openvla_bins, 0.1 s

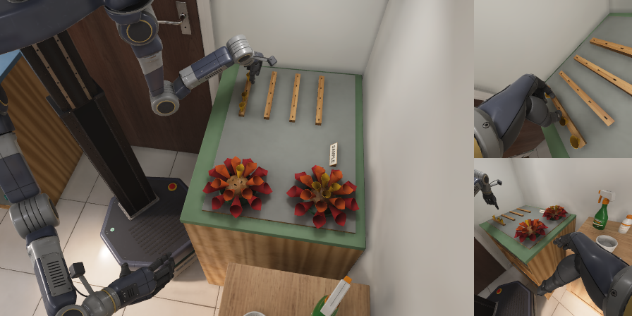R -234 269 909, -1 -17 99, 98 -21 -3, 96, tips 15 -12 123, 21 106 124, 4 106 125, -13 107 122, -28 104 102. L 69 -306 1320, 2 56 83, -38 77 -51, 18, tips 14 -24 124, 15 -70 125, 6 -43 74, -10 -40 66, -21 -39 60. Base. Camera 1066, -5 -56 -83

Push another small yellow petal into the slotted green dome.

128 128 128 128 128 128 255 128 128 128 128 128 128 128 128 128 128 128 128 128 128 128 130 121 142 127 119 116 47 128 128 128 128 128 128 128 128 128 128 128 128 128 128 128 128 128 128
